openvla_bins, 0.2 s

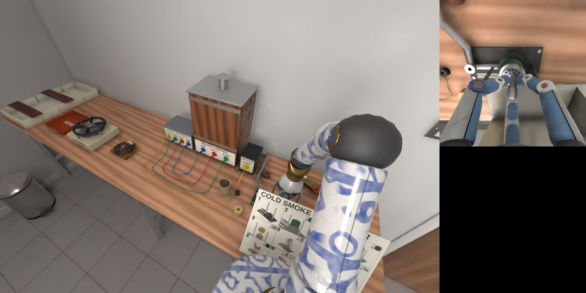R 280 218 801, 0 72 70, 52 60 -61, 10, tips 0 -14 146, 11 6 146, -10 5 146. Base. Camera 1609, 0 -73 -69

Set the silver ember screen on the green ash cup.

128 128 128 128 128 128 42 128 124 128 133 131 128 123 131 128 128 128 128
